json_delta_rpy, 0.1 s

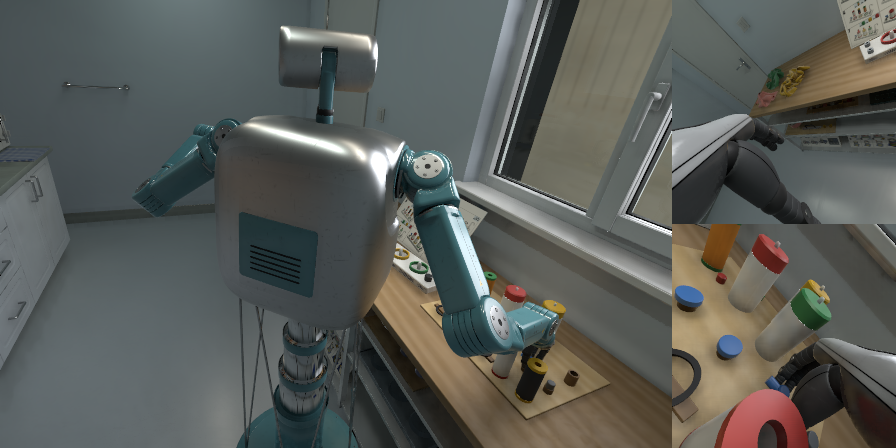R 181 -590 43, 0 -1 -100, 82 -57 0, 23, tips 15 28 124, 23 66 126, 6 67 125. L 329 482 281, 0 0 -100, -100 0 0, 96, tips 15 12 123, 21 -106 124, 4 -106 125. Base. Camera -682 -318 741, 85 32 -43, 39 -92 8

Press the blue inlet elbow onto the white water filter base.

{"right": {"grip": 0.15, "thumb": {"thumb_x": 0.1, "thumb_y": 1.5, "thumb_z": 0.0}, "index": {"index_x": 0.0, "index_y": -2.6, "index_z": 0.1}, "middle": {"middle_x": 0.0, "middle_y": -1.7, "middle_z": 0.0}}}
